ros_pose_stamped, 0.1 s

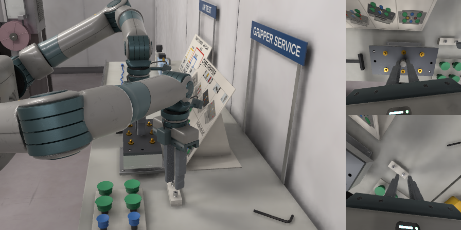R 619 -211 69, 1 0 -100, 58 -82 0, 31. L 522 18 114, 0 0 -100, 27 -96 0, 21. Base. Camera 571 -1010 584, 5 92 -38, 100 -5 1
right_pose: {position: {x: 0.6192, y: -0.2110, z: 0.0689}, orientation: {x: -0.953, y: -0.304, z: -0.004, w: 0.000}}
right_gripper: {position: 0.0312}
left_pose: {position: {x: 0.5218, y: 0.0180, z: 0.1136}, orientation: {x: -0.991, y: -0.134, z: 0.000, w: 0.001}}
left_gripper: {position: 0.0210}
base: {forward: 0.0000, left: 0.0000, turn_left: 0.000}

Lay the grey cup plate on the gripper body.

right_pose: {position: {x: 0.6194, y: -0.2110, z: 0.0688}, orientation: {x: -0.953, y: -0.304, z: -0.003, w: 0.000}}
left_pose: {position: {x: 0.5216, y: 0.0181, z: 0.1158}, orientation: {x: -0.991, y: -0.134, z: 0.000, w: 0.000}}
left_gripper: {position: 0.0000}
base: {forward: -0.0002, left: 0.0000, turn_left: 0.000}
